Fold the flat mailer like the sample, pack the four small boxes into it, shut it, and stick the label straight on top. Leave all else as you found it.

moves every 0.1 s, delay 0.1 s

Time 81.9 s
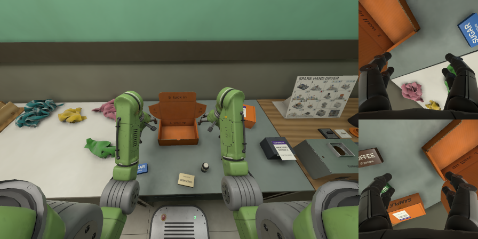C550 R548634355496597522414485549109t518438647i518563647m482563647r482437647e552612274 L457634349497597525449520416110t519563647i518437647m482437647r482563647e455618271 E500550

R525510486501462494500t500505500i500495500m500496500r500504500e507506491 L491510471499483498500t500495500i500504500m500504500r500496500e498501470
R525510486501462494500t500497501m500497501r500502501e506504490 L492510472499483499500t500495500i500504500m500504500r500496500e498502473
R525510485501462494500t500499501i500489501m500489501r500509501e505504490 L492511471498483499500t500500501i500508501m500508501r500491501e498502474
R525508485501462494500t500499500i500498500m500498500r500502500e505501491 L492510471497483499500t500503500i500501500m500501500r500499500
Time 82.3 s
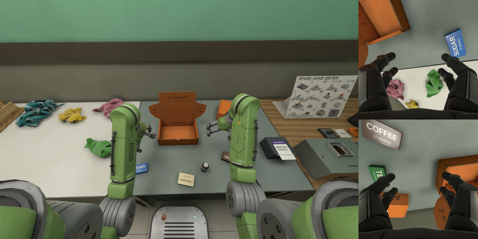C550 R559639348491598520401493490098t518442647i518556647m482557647r482443647e556615268 L453639336492597523474521406094t519555647i518445647m482445647r482554647e454620256 E500550

R525509485501462494500i500497501e504499492 L491509471496483499500t500498500i500501500m500500499r500501500e499500487
R525510485499462494500t500508500i500492500m500493500r500507500 L491510471496483499500t500492500i500509500m500508500r500492500
R525510486497462494500t500503499i500503499m500501499r500498499 L492510471495483499500t500498500i500499500m500499500r500501500
R525509486496462494500i500504499e506495504 L492511471495483499500t500499500
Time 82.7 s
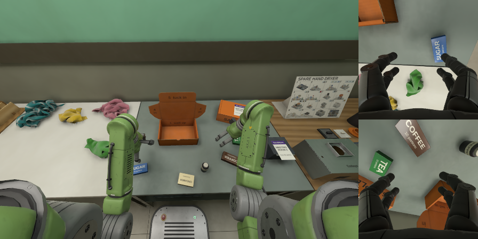C549 R570643343489598514420500440087t518446647i518549647m482551647r482449647e558612266 L449644324489598516498516401084t519552647i518452647m482451647r482549647e453621247 E500550

R524508486496463494500 L492509472495483498500
R516505491497474496500t500499500e504499504 L494506481496488499500
R507502495 L497502491
R501500499500497499500m500501500
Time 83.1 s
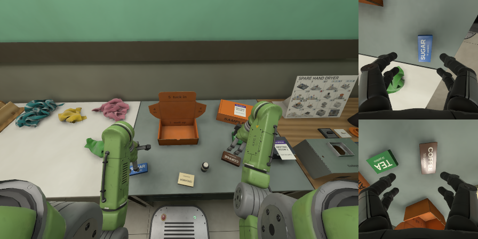C549 R578646338491599505453500412093t518445646i518555646m482554646r482445646e559611268 L447646315489599508518510402089t519552647i518447647m482447647r482552647e453618241 E500550

hold
R499499499500500500500
hold
hold
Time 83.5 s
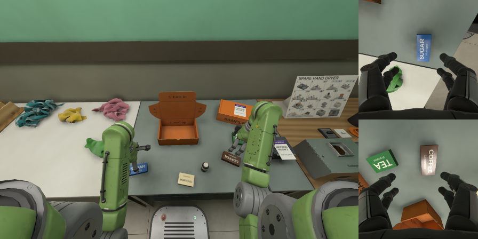C549 R578646338491599504453500412094t518445646i518555646m482555646r482445646e559611268 L447646315488599508518510402089t519552647i518447647m482447647r482552647e454618241 E500550

B493498502
B481496507
B470494510
B470494510
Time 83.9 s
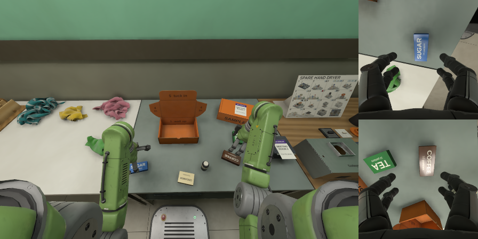C550 R578646336491600504453499412094t518445646i518555646m482555646r482445646e559611266 L447646313488599507518509402089t519552647i518447647m482447647r482552647e454618239 E500550

B481496506
hold
hold
hold
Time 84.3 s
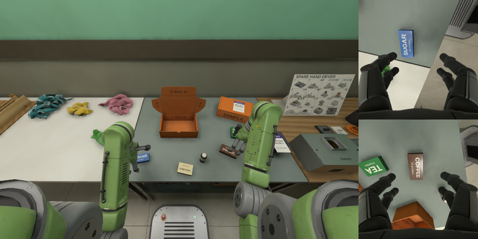C549 R578645339491599506453501412094t518445646i518555646m482555646r482445646e559611271 L447645316488599509518511402089t519552647i518447647m482447647r482552647e453618245 E500550

hold
hold
hold
hold
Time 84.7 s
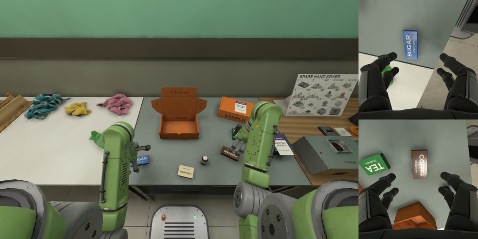C550 R578646337491599505453500412094t518445646i518555646m482555646r482445646e559611267 L447646314488599508518510402089t519552647i518447647m482447647r482552647e454618240 E500550

hold
hold
hold
R499524500 L498512511497500500500
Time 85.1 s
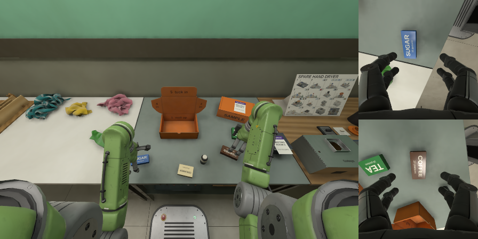C549 R578646338491599504453500412094t518445646i518555646m482555646r482445646e559611268 L447646315488599508518510402089t519552647i518447647m482447647r482552647e453618241 E500550

R499544499e498531495 L497524520495500499500e500503514
R499538499e498523494 L496531527493500499500
L497528526494500499500
L498517517
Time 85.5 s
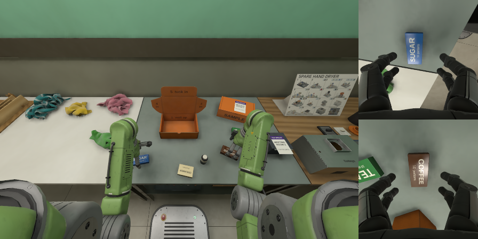C549 R578658338491599504453500412094t518445646i518555646m482555646r482445646e558619266 L445657324489599498518500402089t519552647i518447647m482447647r482553647e453618252 E500550

Re500499500 L499506506e500508508
L499500499501500500500e500505502
hold
L500499499
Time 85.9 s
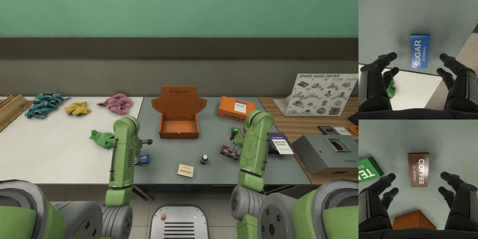C549 R578657338491599505453500412094t518445646i518555646m482555646r482445646e559618266 L445658326490599498518500402089t519552647i518447647m482447647r482553647e453620254 E500550

hold
hold
R499500500 L500500500
R499500500
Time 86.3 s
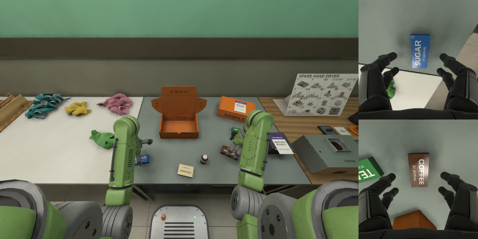C550 R578658338491599504453500412094t518445646i518555646m482555646r482445646e559618266 L445658326490599498518500402089t519552647i518447647m482447647r482553647e453620254 E500550

L500500499
hold
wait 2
R501512498t500506500i500494500m500494500r500506500 L501512498500499500500t500494500i500504500m500505500r500495500
R503523496t500512500i500488500m500488500r500512500e500507498 L503523497500498500500t500489500i500510500m500511500r500490500e500511496
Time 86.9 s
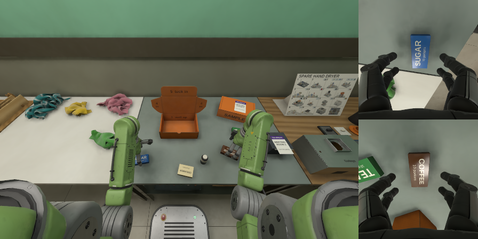C549 R578658338491599505453500412094t518445646i518555646m482555646r482445646e559619266 L445658326490599498518500402089t519552647i518447647m482447647r482552647e453621254 E500550

R502526496t500512500i500487500m500488500r500513500 L503526497t500489500i500511500m500511500r500489500
R501521498501500500500i500487500m500488500r500513500 L502521499500499500500t500492500i500511500m500511500r500489500
R500515499t500504500i500488500m500488500r500512500 L500516499i500511500m500512500r500488500
R500510499t500503500i500488500m500488500r500512500 L499510499t500497500i500512500m500512500r500488500
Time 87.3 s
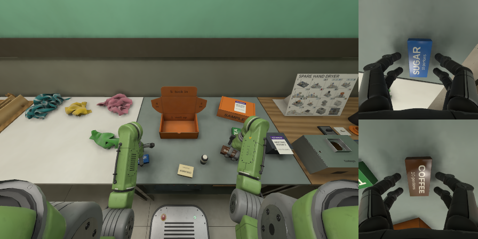C549 R579668338491599505453500411067t518458646i518540646m482541646r482459646e558623264 L446669326490599497520500402066t519540647i518459647m482459647r482541647e454626253 E500550

R500505499t500505500i500490500m500489500r500510500 L500505499t500494500i500512500m500512500r500488500
Rt500509500i500495500m500495500r500505500 L500501499t500489500i500506500m500505500r500495500
Rt500508500i500499500m500499500r500501500 Lt500489500i500506500m500505500r500494500
Rt500501500i500495499m500495499r500506499 Lt500494500i500505500m500501500r500500499
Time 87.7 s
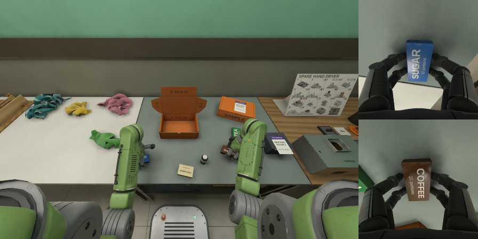C549 R579670338491599505453500411051t518465646i518532647m482532647r482467647e558624264 L446670326490599498520500402048t519532647i518469647m482469647r482531647e454627252 E500550

Rt500502499i500489498m500489498r500512498 Lt500498499i500504499m500504499r500496499
Rt500506498i500484496m500483496r500517496 Lt500495498i500510497m500511497r500491497
Rm500485496 Lt500490497i500515496m500517495r500484496
Ri500487497m500486497 Lt500489497i500516496m500518495r500483496
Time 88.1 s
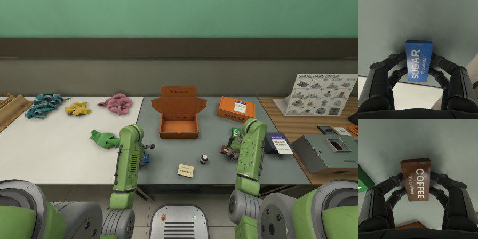C549 R579670338491599505453500411047t518466646i518529646m482530646r482467646e558624264 L446671326490599498520500402044t519530647i518470646m482470647r482530646e454627252 E500550

Rt500506499i500488497m500487497r500517496 Lm500517496
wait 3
R499499499
R499499498 L499500498
hold
R500499499
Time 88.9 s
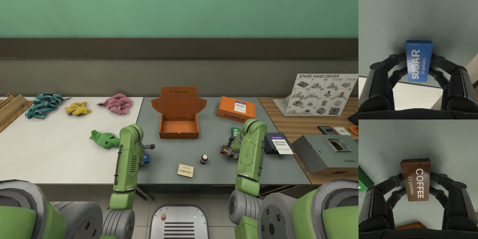C549 R578670337491599505453500412047t518466646i518529646m482530646r482467646e558624263 L446671325490599498520500402042t519529646i518471646m482471646r482529646e453627252 E500550

L500500499
hold
R500495499
R500489499
R496475502500502500500e501495506 Le500499500
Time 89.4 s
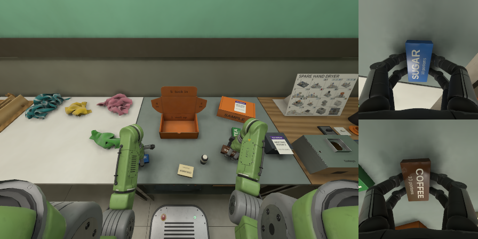C549 R578669337491599505453500412047t518466646i518529646m482530646r482467646e558624264 L446671325490599498520500402042t519530646i518471646m482471646r482529646e454627252 E500550

R488458508500505500500e501483510 Le500500500
R476450517500511500500
R463455525500517500500
R454465531500521500500
